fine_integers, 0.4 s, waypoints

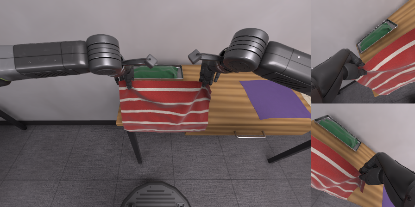R 468 -180 1014, 0 0 -100, 100 0 0, 0, tips 13 43 124, 23 48 125, 4 51 126, -12 47 122, -27 49 109. L 463 96 1005, 0 0 -100, -100 1 0, 0, tips 12 -44 125, 22 -51 126, 2 -50 126, -13 -47 121, -28 -49 109. Base. Head 0 50. Camera 88 -1 1379, 61 0 -79, 0 -100 0
46823,-17989,101374,-22208,-22204,-19,0,1272,4281,12429,2291,4837,12509,365,5096,12617,-1219,4653,12180,-2717,4907,10947,46308,9627,100546,-22103,22303,-24,0,1222,-4399,12495,2203,-5050,12573,155,-4984,12648,-1295,-4676,12119,-2789,-4861,10937,0,0,0,2,8720

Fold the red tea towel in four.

50521,-17999,98871,-22022,-21940,449,0,1812,7119,11071,1865,3236,11799,475,4095,12106,-1219,4647,12181,-2709,4904,10947,49754,9615,98117,-22287,22527,386,0,1896,-7494,11085,1878,-3127,11695,488,-3968,12102,-1295,-4670,12120,-2781,-4857,10937,-19,0,3,10,8717
